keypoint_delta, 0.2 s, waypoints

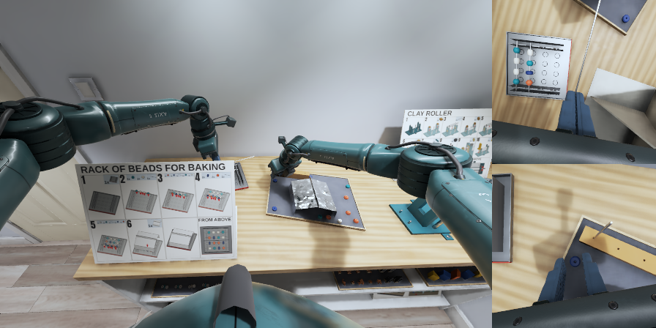R 128 518 533, -17 91 37, 90 -1 44, 25. L -96 401 464, 20 98 3, 13 0 -99, 0. Base. Camera 572, 0 65 76, 100 0 0

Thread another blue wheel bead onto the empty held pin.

R507503504489500485482500497 L500500500499500505501500496 B500500500
